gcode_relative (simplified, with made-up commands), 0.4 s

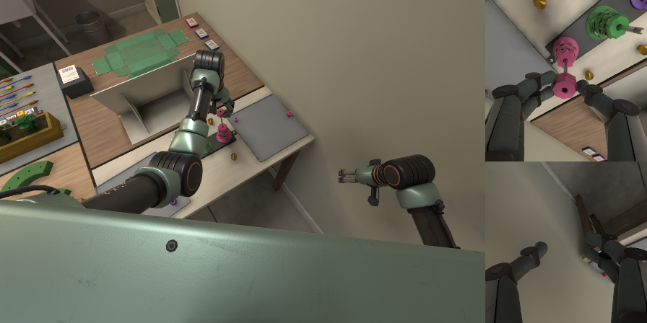R 402 -340 171, 30 0 -95, 0 100 0, 48, tips 0 -33 146, 12 32 146, -12 32 147. L 617 146 192, 11 0 -99, 2 100 0, 26, tips 0 21 146, 12 -20 146, -12 -22 147. Base. Camera 115 5 815, 43 5 -90, 10 -99 0

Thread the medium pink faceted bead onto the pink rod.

T1 G91 G1 X0.0 Y0.0 Z0.0 A0.0 B0.0 C0.0 S48.4
T2 G91 G1 X0.2 Y0.1 Z-9.3 A0.0 B0.0 C0.0 S10.7
